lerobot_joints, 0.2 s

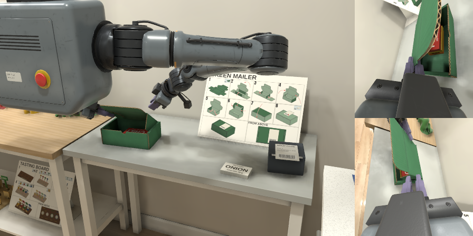R joints 81 70 -105 135 -22 -11 33, 398 -106 194, 35 70 -62, 85 4 52, 14. L joints 55 67 -104 125 12 -15 -4, 430 117 120, 59 -68 -44, -62 -3 -78, 7. Torso joints 417. Base. Camera -689 -658 616, 86 36 -37, 37 -93 -3
{"right_j1.pos": 80.7, "right_j2.pos": 70.0, "right_j3.pos": -104.8, "right_j4.pos": 134.9, "right_j5.pos": -22.3, "right_j6.pos": -10.9, "right_j7.pos": 32.9, "right_grip.pos": 15, "left_j1.pos": 55.5, "left_j2.pos": 66.8, "left_j3.pos": -104.1, "left_j4.pos": 124.9, "left_j5.pos": 12.0, "left_j6.pos": -14.6, "left_j7.pos": -4.0, "left_grip.pos": 7, "t1.pos": 417.1, "forward.pos": 0.0, "left.pos": 0.0, "turn_left.pos": 0.0}

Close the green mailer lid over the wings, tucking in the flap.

{"right_j1.pos": 86.1, "right_j2.pos": 64.1, "right_j3.pos": -104.1, "right_j4.pos": 135.5, "right_j5.pos": -29.8, "right_j6.pos": -10.6, "right_j7.pos": 47.1, "right_grip.pos": 15, "left_j1.pos": 55.2, "left_j2.pos": 66.8, "left_j3.pos": -104.2, "left_j4.pos": 124.6, "left_j5.pos": 12.6, "left_j6.pos": -13.9, "left_j7.pos": -4.2, "left_grip.pos": 5, "t1.pos": 418.4, "forward.pos": 0.0, "left.pos": 0.1, "turn_left.pos": 0.0}
